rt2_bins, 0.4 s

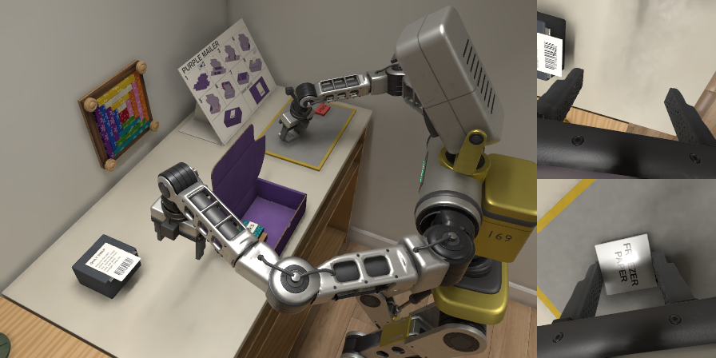R 545 -387 27, 29 -18 -94, -52 -85 0, 54. L 586 292 202, 14 -1 -99, -99 9 -14, 90. Base. Camera 178 819 1010, 25 -68 -69, -94 -34 0

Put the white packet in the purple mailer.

0 126 132 160 128 128 130 134 128 128 128 128 128 128 47 128 128 128
